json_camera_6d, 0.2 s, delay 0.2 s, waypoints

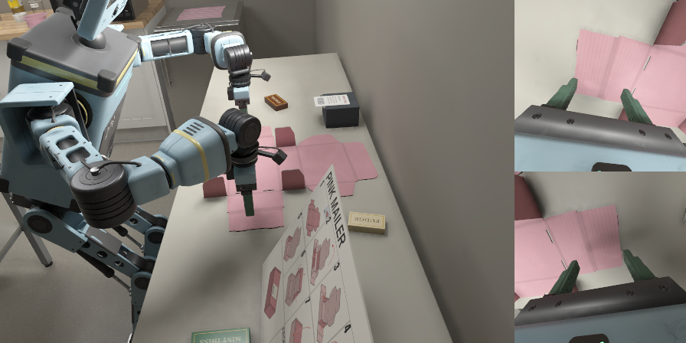R -20 67 1011, 8 78 62, 5 62 -78, 80. L -40 -173 1358, 10 85 52, 4 52 -85, 80. Base. Camera 1537, -9 -82 -57
{"right": {"position": [-0.020, 0.067, 1.011], "rotation": [0.995, -0.099, -0.008, 0.055, 0.620, -0.782], "gripper": 0.080}, "left": {"position": [-0.040, -0.173, 1.358], "rotation": [0.994, -0.104, -0.016, 0.041, 0.521, -0.853], "gripper": 0.080}, "base": [0.000, 0.000, 0.000]}

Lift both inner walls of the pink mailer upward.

{"right": {"position": [-0.005, 0.100, 1.017], "rotation": [0.995, -0.103, -0.012, 0.055, 0.615, -0.786], "gripper": 0.080}, "left": {"position": [-0.025, -0.157, 1.388], "rotation": [0.994, -0.104, -0.016, 0.041, 0.528, -0.848], "gripper": 0.080}, "base": [0.000, 0.000, 0.000]}
